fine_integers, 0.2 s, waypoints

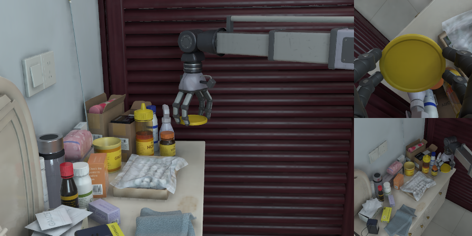R 225 -749 704, 0 0 -100, 100 7 0, 80, tips 19 -49 147, 18 47 146, -18 50 146, -18 -53 146. Camera 1114 213 1069, -62 -73 -27, -76 65 -2
22530,-74927,70383,21454,22941,11,7972,1881,-4893,14687,1842,4679,14643,-1842,5045,14643,-1842,-5273,14613

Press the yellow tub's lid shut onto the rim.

28340,-72807,70337,21580,22861,48,6519,1840,-2342,14375,1842,716,13840,-1842,587,13749,-1842,-628,13809
